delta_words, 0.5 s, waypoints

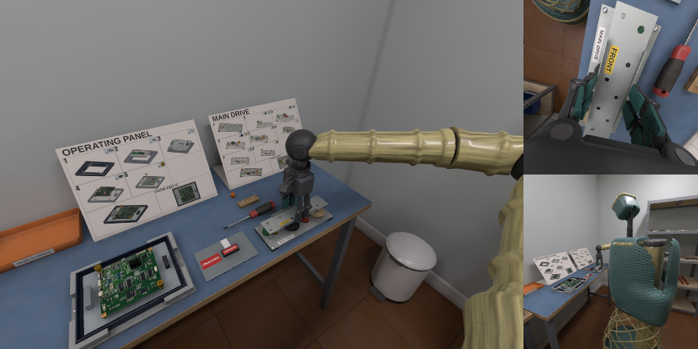R 107 531 553, 0 100 0, -54 0 84, 54. Base. Head -20 35. Camera 606, 0 58 81, 100 0 0

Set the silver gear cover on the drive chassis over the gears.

R left 1 down 13 close 10 B500500500
